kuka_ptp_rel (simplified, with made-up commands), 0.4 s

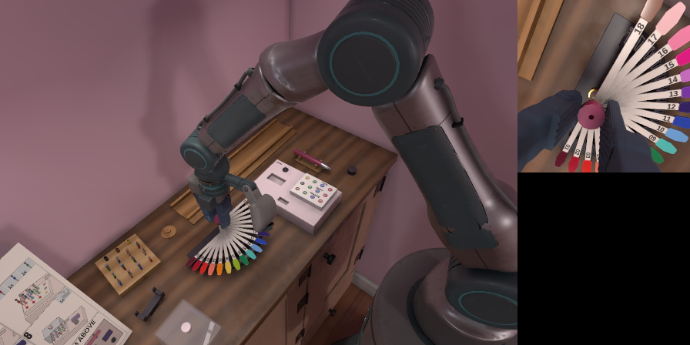R joints -15 31 108 -1 41 -88, 537 129 77, 0 -1 -100, -98 -22 0, 23. Torso joints 217. Camera 112 413 768, 49 -48 -73, -74 -67 -6

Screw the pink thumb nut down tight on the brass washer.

PTP_REL {A1 -0.72, A2 0.44, A3 -0.83, A4 0.19, A5 0.45, A6 45.09}
GRIP(0.2)
